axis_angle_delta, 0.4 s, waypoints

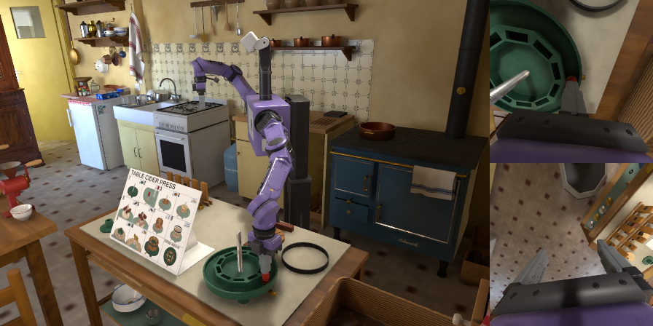R 368 -212 421, 0 1 -100, 0 100 1, 94. L 195 842 103, -1 0 -100, -69 72 1, 0. Base. Camera 330 1737 794, -9 -93 -35, -99 11 -4

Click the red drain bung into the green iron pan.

right position: 0.2 0.6 0.1; rotation: -0.95 0.30 0.06 0.3
left position: 0.0 0.3 0.3; rotation: -0.71 -0.70 0.11 0.4; gripper: 3.7
base: 0.0 0.0 0.0
